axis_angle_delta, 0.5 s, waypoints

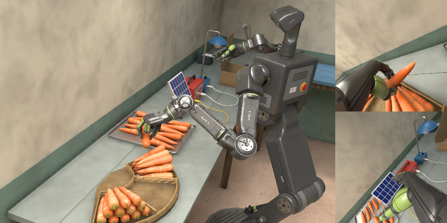R 415 10 389, 30 82 -49, 86 -45 -24, 96, tips 15 -12 123, 21 106 124, 4 106 125, -13 107 122, -28 104 102. L 215 629 163, 13 22 -97, -48 -84 -26, 25, tips 15 -27 124, 23 -66 125, 7 -67 125, -10 -43 56, -22 -41 51. Base. Camera -881 1528 915, 67 -62 -41, -64 -76 9

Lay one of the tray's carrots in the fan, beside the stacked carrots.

right position: 0.0 0.0 0.0; rotation: -0.91 0.40 -0.13 0.1
left position: -5.5 1.6 -0.3; rotation: -0.47 -0.07 0.88 21.5; gripper: 1.0; thumb: 0.1 -1.3 -0.3; index: -0.1 0.7 -0.2; middle: -0.1 0.8 -0.3; ring: 0.0 0.0 0.0; little: 0.0 0.0 0.0
base: 0.0 0.0 0.0
